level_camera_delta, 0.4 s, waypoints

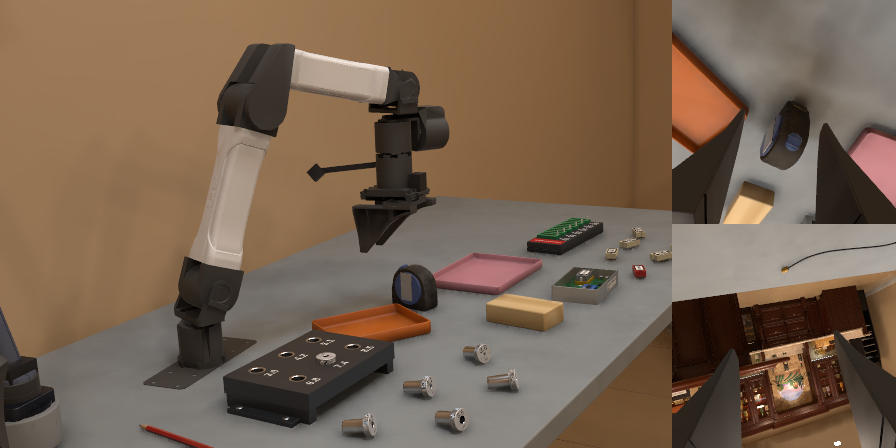R -291 369 681, 81 56 -18, 25 -5 97, 75. L 34 381 1557, -2 100 -5, 43 5 90, 59. Camera 488, -1 22 98, 100 6 0

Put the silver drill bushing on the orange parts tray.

L473478361505498486492
